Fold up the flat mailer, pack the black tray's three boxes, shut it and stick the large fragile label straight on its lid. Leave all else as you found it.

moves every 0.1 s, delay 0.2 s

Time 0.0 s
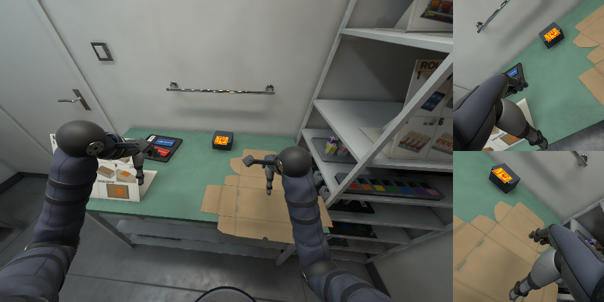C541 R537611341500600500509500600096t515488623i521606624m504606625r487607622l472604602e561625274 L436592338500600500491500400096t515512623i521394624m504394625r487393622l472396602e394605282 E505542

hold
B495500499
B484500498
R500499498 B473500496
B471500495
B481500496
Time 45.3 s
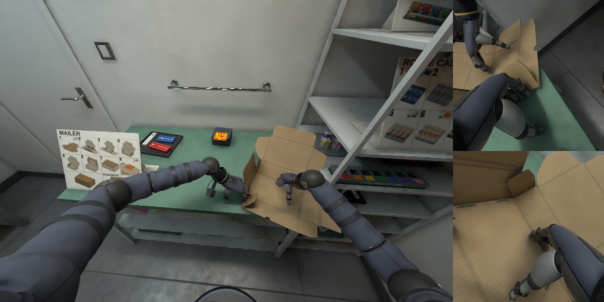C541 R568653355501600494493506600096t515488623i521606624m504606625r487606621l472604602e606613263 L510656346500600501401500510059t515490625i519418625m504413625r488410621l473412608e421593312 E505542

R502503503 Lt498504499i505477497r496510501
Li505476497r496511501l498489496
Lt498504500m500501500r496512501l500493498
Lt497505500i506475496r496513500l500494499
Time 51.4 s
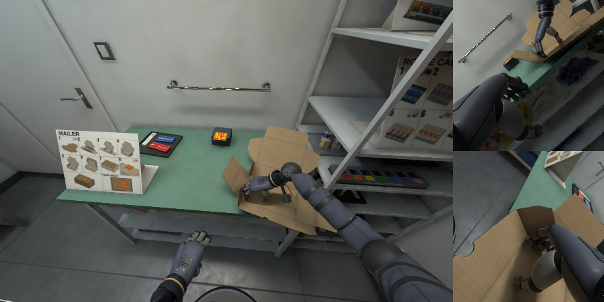C541 R530655345500600500401500516063t516507624i521587625m504584625r488586622l472588609e594611278 L480647291513591539470541414062t515492625i521415625m504414625r488414622l472412609e386612235 E505542

R491505496t499502500i499500500m500506501
hold
Rt499502500i500499500
Rt499502500
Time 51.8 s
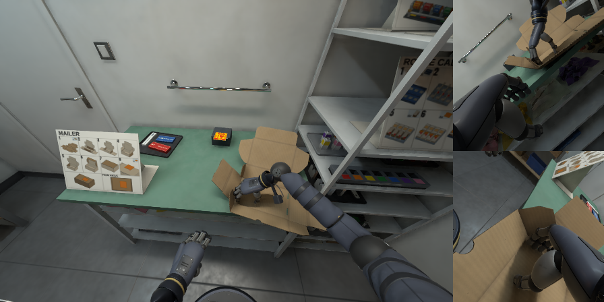C541 R523655343500600500400500509062t516509624i521586625m504585625r488586622l472588609e592611280 L480647291513591539470541414062t515492625i521415625m504414625r488414622l472412609e387612235 E505542

R500504499 L499500503499501500500t500497499i500504500m500503500r500503500l500503500
R507500502t498501500 L499499520496507503500t500488499i500513500m500511500r500512500l500512500
R516494505 L499497541492514505500t500488500m500512500
R522490509t499499500m500500501 L498492550490517506500t500498500i500501500m500500501r500506500l500505500
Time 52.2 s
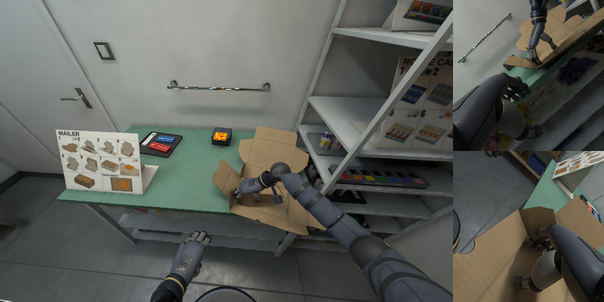C541 R523655343500600500400500509061t516510624i521586625m504587625r488586622l472588609e592611280 L480647292513592537469539414059t515490624i521417625m504416625r488415622l473414609e385612239 E505542

R525492509500501500500t500498500m500497500 L494480544490518506500t501491499i500503500m500501500r500504500l500503500
R526496507500503500500t501498500m500496499 L491469536491518505500t500499500m500503500
R527497505500504500500m500496499 L490465532492519504500t500497500
R530498505500507500500 L491467531493521504500i500501500m500501500
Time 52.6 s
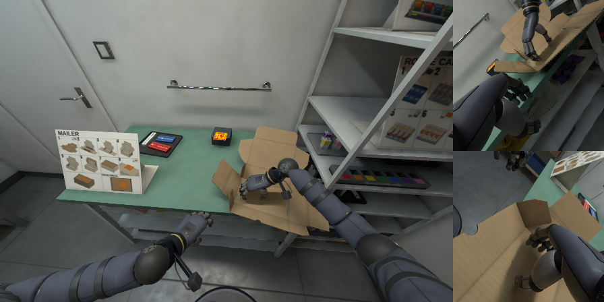C541 R533652346500600500400500510063t514509624i521586625m504588626r488586622l472588609e597608278 L478641310512597521444524420042t515480624i521425625m504422625r488425622l472423609e379600262 E505542

R533500506500511500500 L492469531494523503500t501488498i499506499m500502499
R536501506500514500500 L492475533497526501500t500496500i500502500m500501500
R534500504500514499500 L492481534499527498500t500490498i500505499m500504499
R521500502500509499500 L492484534501527496500t499506502i500496501m500501501
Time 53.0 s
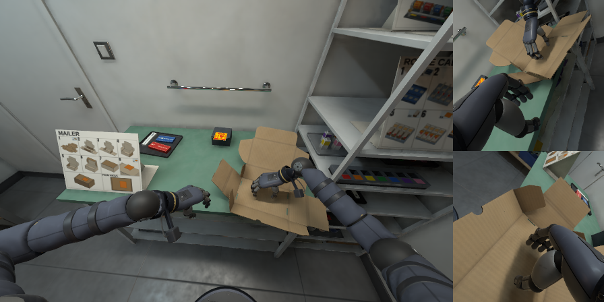C541 R544651348500600500402500520062t515508624i521586625m504586625r488586622l472588609e602607276 L475629322510599510423514438036t515478624i521428625m504426625r488427622l472425609e376586274 E505542

L493486534501528494500t499506501
R500500500500501500500 L496490534501528493500
L501493535501527492500t500503500i500499500
R500501500 L507496536500526489500
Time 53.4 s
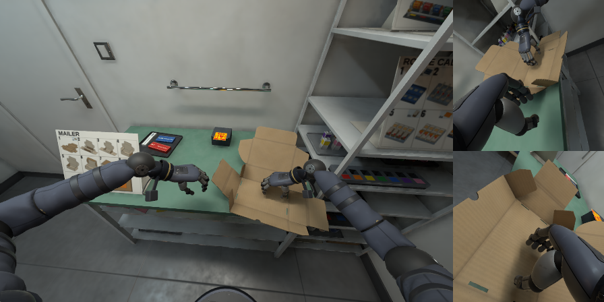C541 R554651350500600500406500533062t515508624i521586625m504586625r488586622l472588609e606606272 L472621337518598504405518473032t515476624i521429625m504428625r488427622l472425609e377580283 E505542

L511499539499525486500
L511501538498522484500
L510502535498518484500
L508506527502509481500
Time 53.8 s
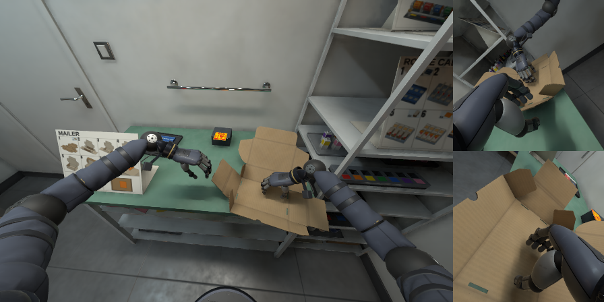C541 R554652350500600500406500534062t515508624i521586625m504586625r488586622l472588609e606606272 L474619352534594494407534511036t515479624i521428625m504428626r488427622l472425609e392587297 E505542

L507512518508497476500
L508520508509492479500
L511524501507493487500e504522487
L516524497504496493500
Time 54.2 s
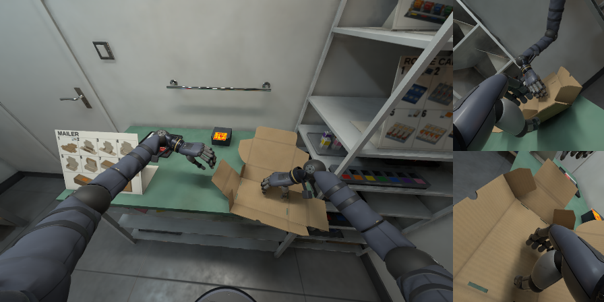C541 R554652349500600500406500534062t515508624i521586625m504586625r488586622l472588609e606606271 L480622364563577494426562525036t515479624i521428625m504428626r488427622l472425609e408597302 E505542

L517522496
L515517496
L511513496
L507508496
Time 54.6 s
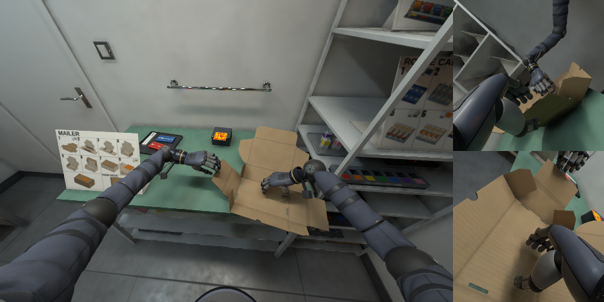C541 R554652349500600500406500534062t515508624i521586625m504586625r488586622l472588609e606606271 L487631364570571501431568525036t515479624i521428625m504428626r488427622l472425609e412603300 E505542

hold
hold
hold
hold
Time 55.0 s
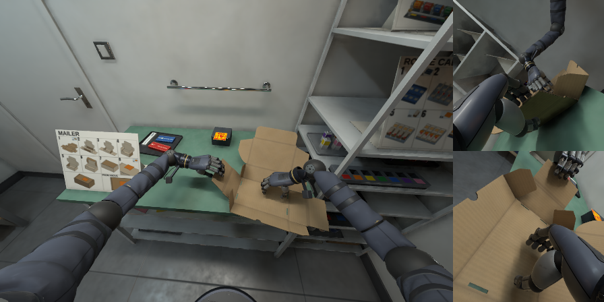C541 R554652349500600500406500534062t515508624i521586625m504586625r488586622l472588609e606606272 L490634362570571501431568525036t515479624i521428625m504428626r488427622l472425609e413604300 E505542

hold
L499499500
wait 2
Lt500499500i500501500m500501500r500501500
Lt500495500i500505500m500506500r500505500l500504500
hold
Lt500495500i500505500m500506500r500505500l500505500
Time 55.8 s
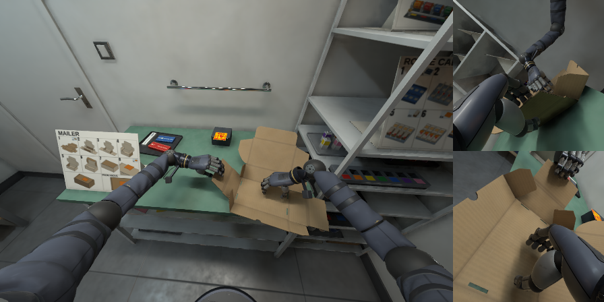C541 R554652349500600500406500534062t515508624i521586625m504586625r488586622l472588609e606606272 L489634363570571501431568525035t515478624i521428625m504428626r488427622l472425609e413604300 E505542

Lt500496500i500505500m500506500r500506500l500505500
Lt500496500i500505500m500506500l500505500
Lt500496500i500505500m500506500r500506500l500505500
Lt500496500i500506500m500506500r500506500l500506500
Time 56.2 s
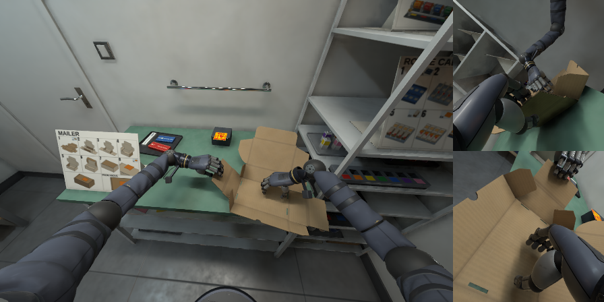C541 R554652349500600500406500534062t515508624i521586625m504586625r488586622l472588609e606606272 L489634363570571501431568525022t515472624i521435626m504436626r488434622l472431609e413604300 E505542

Lt500496500i500505500m500506500r500506500l500506500
Lt500496500i500506500m500506500r500506500l500506500
Lt500495500i500506500m500506500r500506500l500506500
Lt500495500i500506500m500505500r500506500l500506500
